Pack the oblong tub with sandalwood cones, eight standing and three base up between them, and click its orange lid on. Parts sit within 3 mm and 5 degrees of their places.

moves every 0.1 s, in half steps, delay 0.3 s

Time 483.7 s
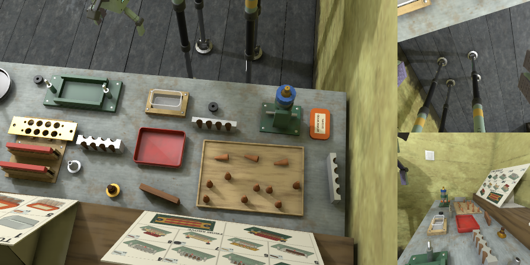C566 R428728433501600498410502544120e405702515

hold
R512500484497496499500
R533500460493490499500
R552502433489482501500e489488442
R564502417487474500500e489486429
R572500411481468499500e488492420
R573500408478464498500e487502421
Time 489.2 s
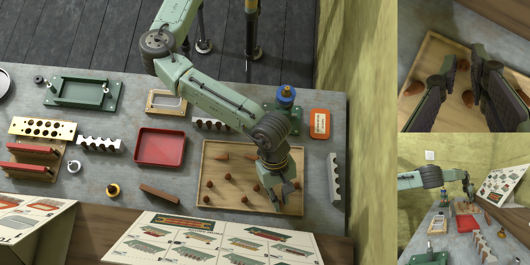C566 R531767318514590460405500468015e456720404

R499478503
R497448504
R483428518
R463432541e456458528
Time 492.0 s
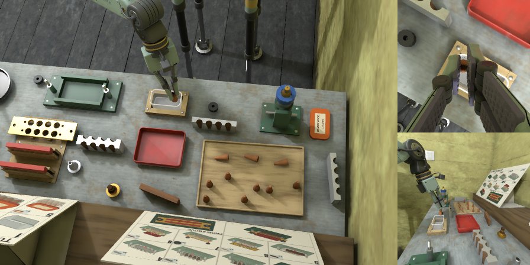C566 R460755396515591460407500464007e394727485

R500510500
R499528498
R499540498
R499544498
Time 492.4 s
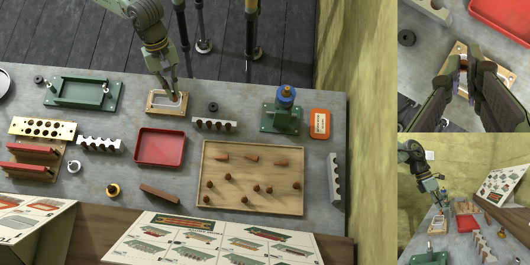C566 R460755396515591460407499464007e394727485

R500536500e500514504
R500528500e499506507
R500516500e501502502
R500506500
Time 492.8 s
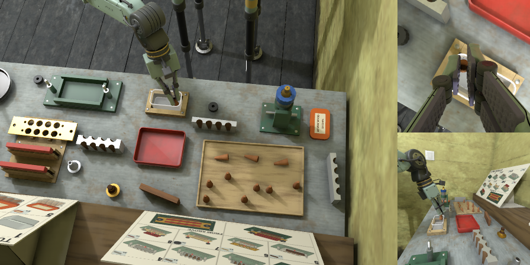C566 R460763396515591460407500464007e393731485

hold
hold
R500500500500500500504
hold
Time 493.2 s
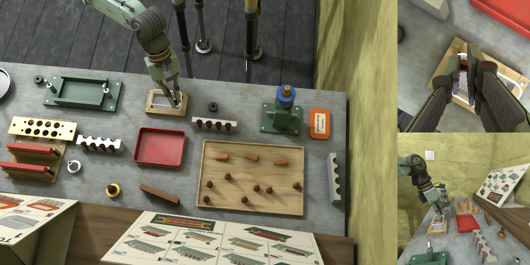C566 R460766396515591460407500464007e393732486

hold
hold
R500498500
R500486500
R505472497
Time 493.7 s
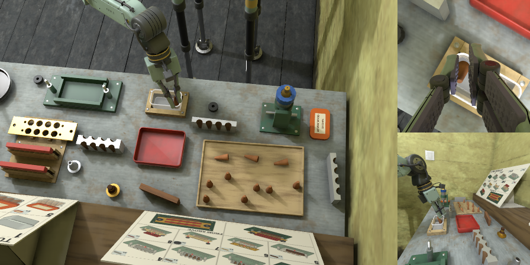C566 R460766396515591460407500464011e393733486

R523458483
R545458466500502500500
R569472447502504499500e522444402
R580492438503506501500e528448392
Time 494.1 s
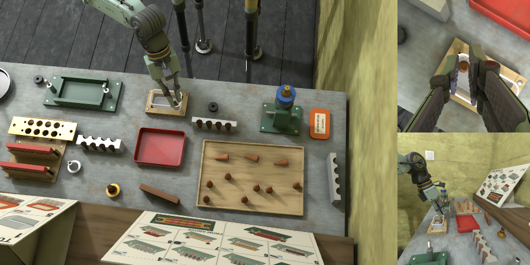C566 R461763395515590460407500464011e393731485

R587500434500506500500e539452388
R588502436500506500500e546460391
R587500434500506500500e554464393
R587500434500506500500e559468400
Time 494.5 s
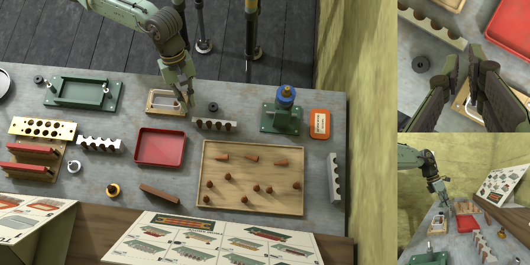C566 R473757386514591461406500466011e397721467

R586502435500508500500e566476403
R586502435500508500500e571480409
R586502435500506500500e575484416
R589500433500506500500e581486419
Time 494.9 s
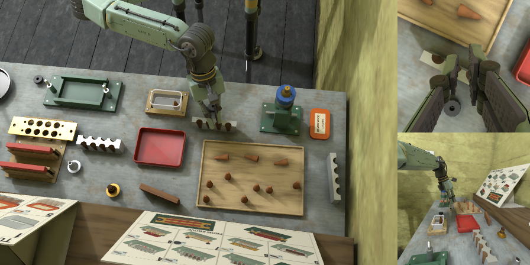C566 R492758373512592461404500471011e409713445

R586500435500508500500e582492426
R587500434499508498500e587496430
R585502434499506498500e589498438
R586502433500506500500e594504442
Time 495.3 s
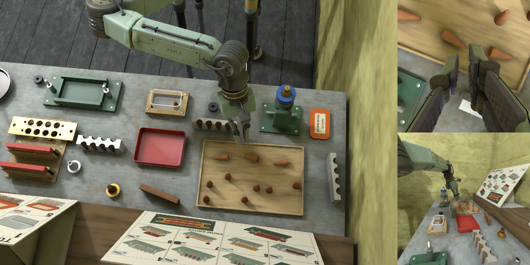C566 R510758359509592462403500475011e425709426

R586502435500506500500e597508447
R579502441e591508458
R564502450497504499500e576510468
R549502460e559506479
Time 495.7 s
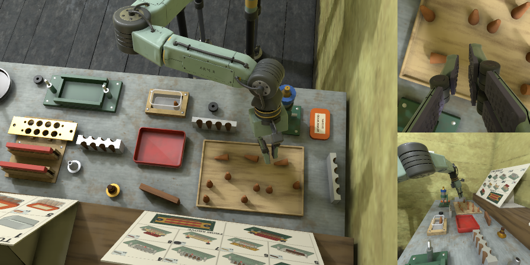C566 R528758346508592463402500480011e445709413

R525502479
R508500493
R499500498500500500500
hold
